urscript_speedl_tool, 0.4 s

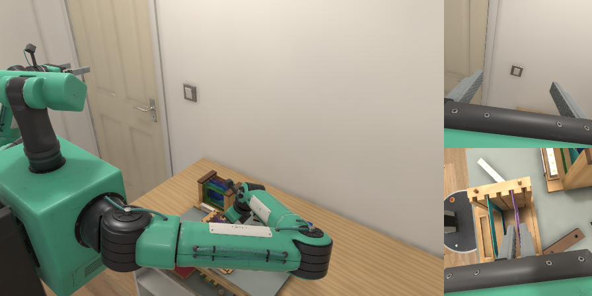R 9 881 961, -39 87 30, 62 0 78, 8. L -545 383 1257, 58 7 81, 81 -5 -58, 110. Base. Camera 1009, -1 50 86, 100 1 0

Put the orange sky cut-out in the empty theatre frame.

speedl(in_tool([0.045, 0.014, -0.107, -0.14, 0.00, 0.25]), a=5) # right
rq_move(234) # right
speedl(in_tool([0.000, 0.000, 0.000, 0.00, 0.00, 0.00]), a=5) # left
rq_move(0) # left
set_base([0.000, 0.000, 0.000])
